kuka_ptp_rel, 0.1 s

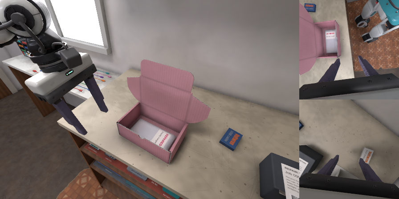R joints 112 68 -113 71 -82 88 -9, 484 -534 107, 4 0 -100, 18 -98 0, 84. L joints 111 65 -93 120 -71 90 -49, 382 238 169, 5 -17 -98, -96 25 -9, 75. Torso joints 293. Base. Camera 152 20 471, 74 18 -65, 23 -97 0

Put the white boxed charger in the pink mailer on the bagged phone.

R: PTP_REL {A1 -1.86, A2 -2.28, A3 0.27, A4 -7.95, A5 0.79, A6 0.24, A7 -3.45}
